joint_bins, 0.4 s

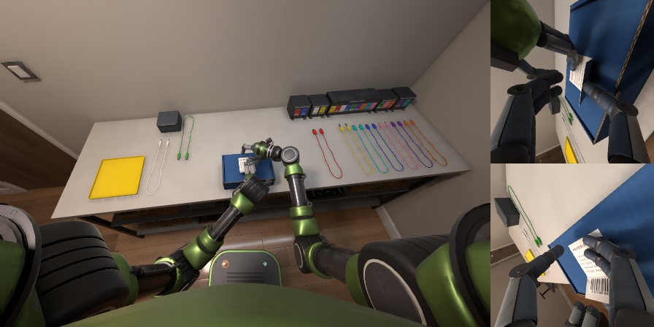R joints -6 5 97 71 -60 110, 588 -6 911, 31 57 -76, -36 -67 -65, 29, tips 0 -21 145, 12 24 149, -12 25 148. L joints -45 -2 114 -18 -96 46, 501 -15 924, 89 8 -44, -44 -4 -90, 30, tips 0 25 145, 12 -22 147, -12 -22 147. Torso joints 628. Base. Head 0 58. Camera 101 0 1619, 53 0 -85, 0 -100 0

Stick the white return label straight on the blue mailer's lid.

128 127 128 128 128 127 82 128 128 128 128 125 127 128 124 128 128 128 128 128 128 128 54 128 128 128 128 128 128 128 128 128 128 128 128 128 128 128
